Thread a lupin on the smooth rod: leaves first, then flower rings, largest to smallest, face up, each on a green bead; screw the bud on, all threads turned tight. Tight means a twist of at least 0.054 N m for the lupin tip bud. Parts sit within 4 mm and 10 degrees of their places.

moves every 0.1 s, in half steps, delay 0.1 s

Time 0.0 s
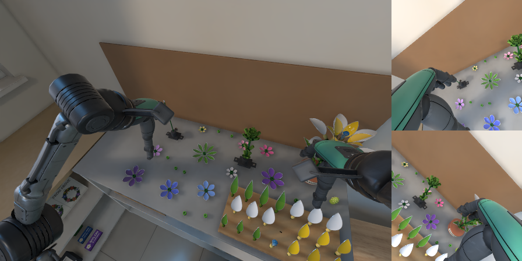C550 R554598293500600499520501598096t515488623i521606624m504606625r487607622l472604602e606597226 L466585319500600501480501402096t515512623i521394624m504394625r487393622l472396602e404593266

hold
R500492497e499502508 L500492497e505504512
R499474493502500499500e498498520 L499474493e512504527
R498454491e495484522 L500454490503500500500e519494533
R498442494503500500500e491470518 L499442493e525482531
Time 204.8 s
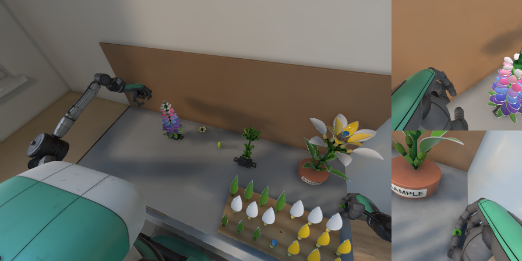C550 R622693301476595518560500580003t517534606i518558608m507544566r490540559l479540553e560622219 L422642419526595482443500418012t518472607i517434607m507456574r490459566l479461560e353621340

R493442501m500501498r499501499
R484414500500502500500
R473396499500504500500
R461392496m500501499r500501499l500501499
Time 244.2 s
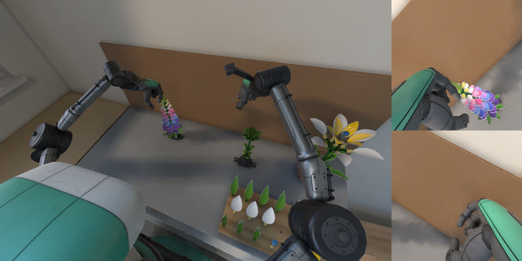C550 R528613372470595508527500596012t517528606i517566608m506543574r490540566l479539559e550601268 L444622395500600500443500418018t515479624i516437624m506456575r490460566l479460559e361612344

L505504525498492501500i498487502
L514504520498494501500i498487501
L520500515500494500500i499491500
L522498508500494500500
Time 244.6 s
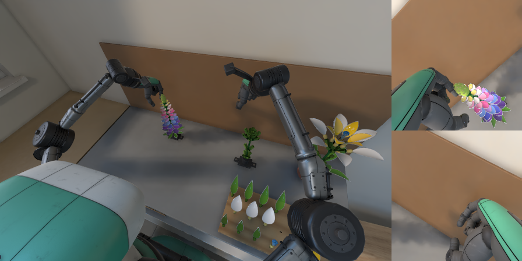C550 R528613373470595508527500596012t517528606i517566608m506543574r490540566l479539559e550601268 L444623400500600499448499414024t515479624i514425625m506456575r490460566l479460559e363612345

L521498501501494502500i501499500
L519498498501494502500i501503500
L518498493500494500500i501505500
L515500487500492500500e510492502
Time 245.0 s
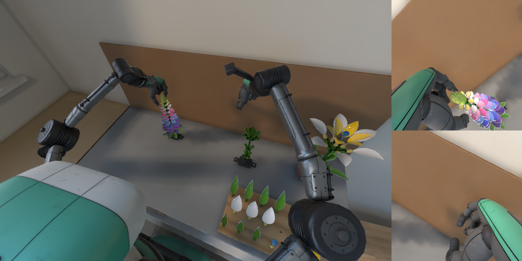C550 R528613373470595508527500596012t517528606i517566608m506543574r490540566l479539559e550601268 L449622400500600500452500412025t515479624i514423625m506456575r490460566l479460559e368611346

L512500480500492500500i501504500e503492500
L507498476500494500500i501505500
L498498476500494500500i501506500
L492498478500494500500
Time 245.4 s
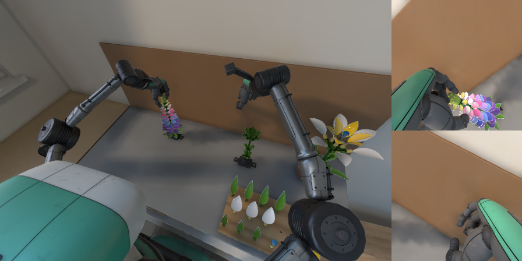C550 R529613373470595508527500596012t517528606i517566608m506543574r490540566l479539559e550601268 L451622396500600500457500410024t515479624i515424626m506456575r490460566l479460559e368610346

L483498483500494500500i500506499
L478498489500492500500i500505499
L476500496500492500500i499503499
L475500505500492500500i499500500
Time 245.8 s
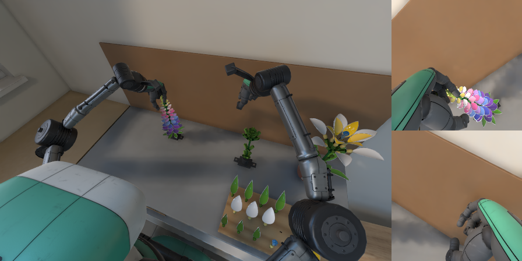C550 R529613372470595508527500596012t517528606i517566608m506543574r490540566l479539559e550601268 L449622393500600500460500408021t515480624i517431625m506456575r490460566l479460559e366610346

L476500512500492500500i498497500
L478500521500492500500i498494501
L488502526500492500500i497491501
L496502529498492501500i498489501
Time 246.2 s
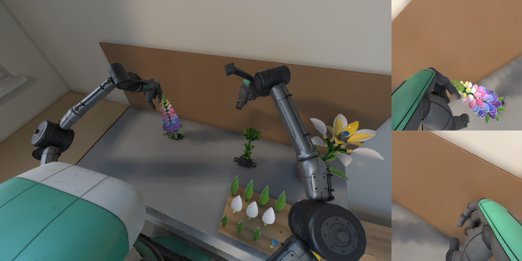C550 R528613372470595508527500596012t517528606i517566608m506543574r490540566l479539559e550601268 L444622395500600501465501406019t515479624i515435624m506456575r490460566l479460559e364610345

L507504525498494501500i498488501
L514500520500494500500
L517498514500492500500
L520498509500492500500i501500500
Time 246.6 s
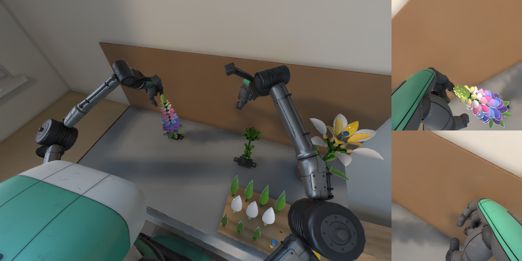C550 R529613373470595508527500596012t517528606i517566608m506543574r490540566l479539559e550601268 L446622399500600500469500405025t515479624i514423625m506456575r490460566l479460559e367610346

L517500504i501503500
hold
Li501503500
hold
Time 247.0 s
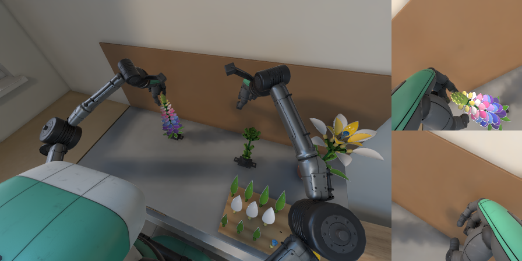C550 R528613373470595508527500596012t517528606i517566608m506543574r490540566l479539559e550601268 L449622400500600500472499404024t515479624i515425625m506456575r490460566l479460559e370609347

L499498498
hold
Li500502500
hold
Li500503500
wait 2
L509498495500498500500
L518498490500494500500i500503499
L520498484500494500500
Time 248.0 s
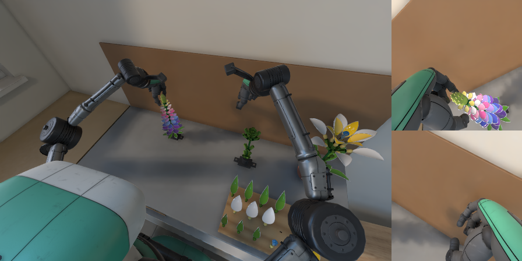C550 R528613373470595508527500596012t517528606i517566608m506543574r490540566l479539559e550601268 L449622400500600500473500404024t515479624i515426626m506456575r490460566l479460559e371609347

L518498480500494500500i500504499
L509498477500494500500
L502498475500492500500i501506499
L494498474500492500500e490494498
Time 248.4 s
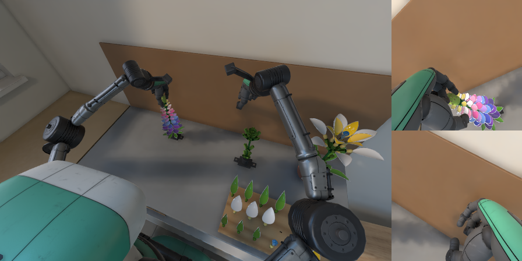C550 R529613373470595508527500596012t517528606i517566608m506543574r490540566l479539559e550601268 L453622396500600500478500402025t515480624i515424625m506456575r490460566l479460559e373609347

L488498476500494500500i500508500
L482498484500494500500
L476498493500492500500
L474500500500492500500i499500500
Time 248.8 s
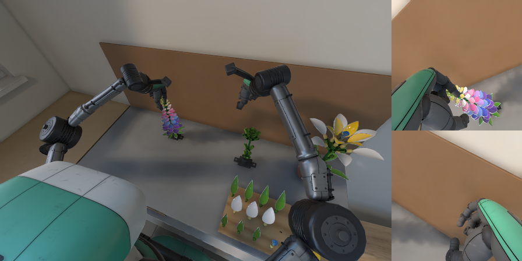C550 R529613372470595508527500596012t517528606i517566608m506543574r490540566l479539559e550601268 L450622392500600500482500402020t515479624i516433625m506456575r490460566l479460559e371608347

L474502509498492501500i499496500
L477502516498492501500i498494500
L482502522498492501500i498491501
L493504526500492500500i498488501
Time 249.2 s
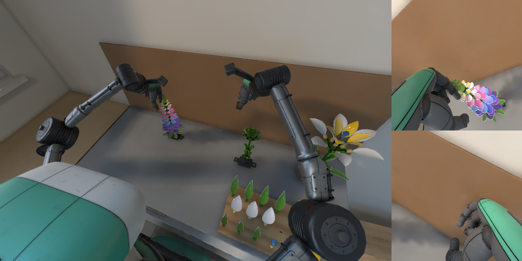C550 R528613372470595508527500596012t517528606i517566608m506543574r490540566l479539559e550601268 L446622393500600500486500401018t515479624i516436624m506456575r490460566l479460559e369608346

L502504527500492500500i498488501
L509502524500494500500i499493500
L514498517500494500500
L519498510500494500500i501501500
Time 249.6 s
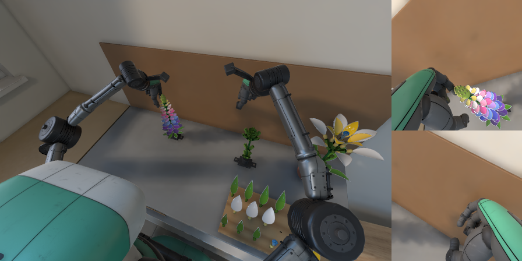C550 R528613373470595508527500596012t517528606i517566608m506543574r490540566l479539559e550601268 L447622399500600500491500400025t515479624i514423625m506456575r490460566l479460559e371608347

L519498508500494500500t499497500i501503500
L514500507500496500500t500496500i501505500
L506498508t500498500i501502500
L502498509t500494499i501507499m500500498r500500499l500500499
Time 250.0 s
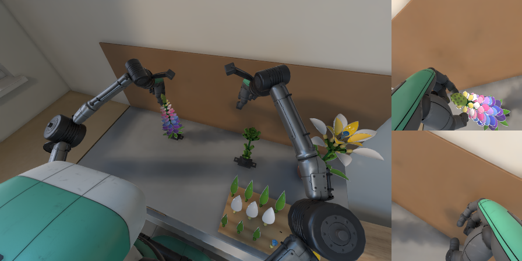C550 R528613373470595508527500596012t517528606i517566608m506543574r490540566l479539559e550601268 L450622400500600499494499400021t515476624i515426625m506456575r490460566l479460559e375607348

L500498510t501489497i502512498m500500497r500500497l500500497
L499498508t501486497i501513498m500500497
L499498508t500503501i500498501m500500501r500500501l500501501
Lt500501501i499500500m500500501r500500501l500500502
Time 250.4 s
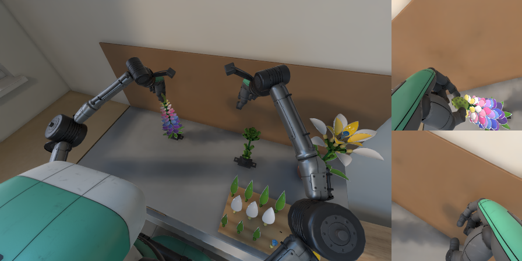C550 R528613373470595508527500596012t517528606i517566608m506543574r490540566l479539559e550601268 L450622402500600499494499400009t516470623i516434625m506457572r490460564l479461557e377607348

Lt500495499i500505499m500500498r500499498l500499499
Lt499505501i499499501m500500501r500500501l500500501
Li499497501r500500502
Lt499507501i499496501r500500502
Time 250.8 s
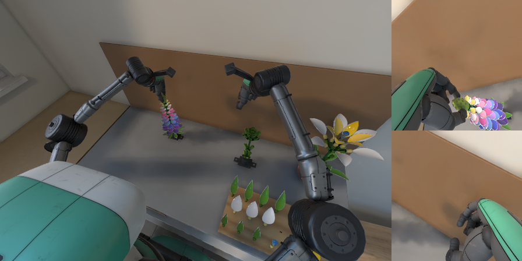C550 R528613373470595508527500596012t517528606i517566608m506543574r490540566l479539559e550601268 L450622403500600499494499400013t515472624i515433625m507457572r490460564l478461558e377607348

Lt500502500i500499500r500500501
Lt500495500i500504500
Lt500493500i500506500
Lt500494500i500506500
Lt500495500i500506500
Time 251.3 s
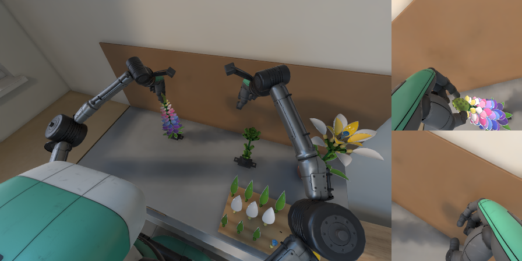C550 R528613373470595508527500596012t517528606i517566608m506543574r490540566l479539559e550601268 L450622403500600499494499400011t515472625i515435626m507457574r490460566l478461559e377607348

Lt500498499i500503499
Lt501493498i501507498m500500499r500500499l501500499
Lt501488496i502512496m500500497r500500497l501500497
Lt502485495i503515495
Lm500500497r500500497l501500497
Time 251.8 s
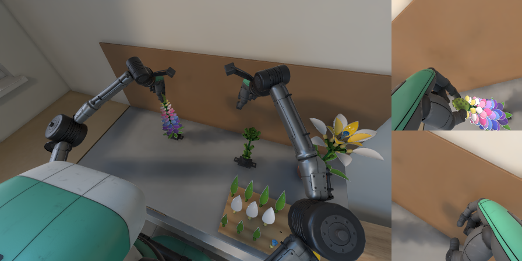C550 R528613373470595508527500596012t517528606i517566608m506543574r490540566l479539559e550601268 L450622403500600499494499400009t515470624i515437625m507456573r490460565l479461558e377607348

Lm500500497r500500497l501499497
Lt501485496m500500497r500500497
Lm500500497r500500497l500500498
Lm500500497r500500497l500500498
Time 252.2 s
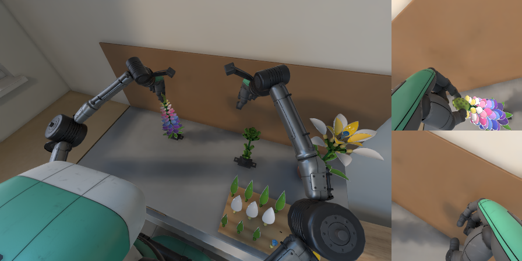C550 R528613373470595508527500596012t517528606i517566608m506543574r490540566l479539559e550601268 L450622403500600499494499400008t515470624i516438625m507456569r490460561l479460555e377607348

hold
Lm500500497r500499498l500499498
hold
hold
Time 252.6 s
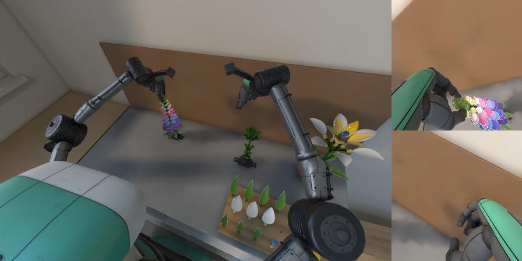C550 R528613373470595508527500596012t517528606i517566608m506543574r490540566l479539559e550601268 L450622403500600499494499400008t515470624i516437625m507456564r491460557l479459552e377607348

Lt502485496m500499498r499499499l500499499
hold
hold
Lr500498499
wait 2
Lt501492498i501507498m500500501r500501501l500500501
Lt500504500i500496500m500500502r500502502l500501502
Lt500505500i500495500m500500503r500501503
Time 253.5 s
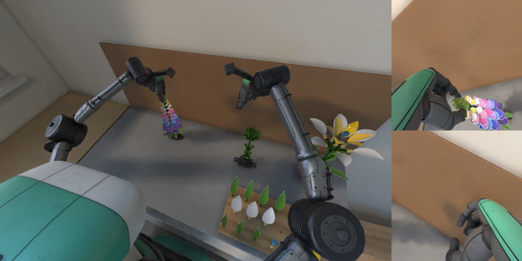C550 R528613373470595508527500596012t517528606i517566608m506543574r490540566l479539559e550601268 L450622403500600499494499400010t515471624i516436625m507455563r490459557l478459552e377607348

Lr500501503l501501502
Lt501502500i499498500m500500502
Lm500501502r500500502l501500502
Lt502499500i499502500
Lt501493499i500507499m500500502l500500501
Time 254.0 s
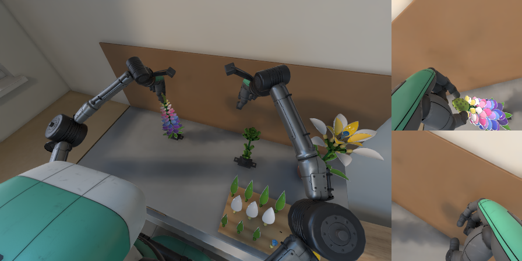C550 R528613373470595508527500596012t517528606i517566608m506543574r490540566l479539559e550601268 L450622403500600499494499400015t516474624i515433625m507456567r490459561l479460555e377607348

Lt501485497i502515497r500500501
Lt501482496i503518496
Lt497484496i503517495l500500501
Lt497484496m500500501
